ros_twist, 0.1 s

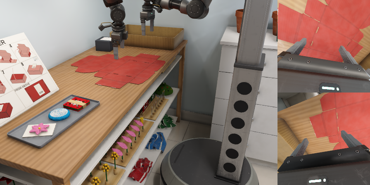R 488 -204 932, 0 0 -100, 0 100 0, 110. L 516 100 888, 11 -18 -98, 23 -95 21, 110. Base. Camera -151 1227 1283, 40 -81 -44, -90 -44 -1

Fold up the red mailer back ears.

right_twist: {linear: {x: 0.000, y: 0.000, z: 0.000}, angular: {x: 0.00, y: 0.00, z: 0.00}}
right_gripper: {position: 0.110}
left_twist: {linear: {x: -0.005, y: 0.136, z: 0.008}, angular: {x: 0.28, y: 0.14, z: -0.41}}
left_gripper: {position: 0.110}
cmd_vel: {linear: {x: 0.000, y: 0.000}, angular: {z: 0.00}}
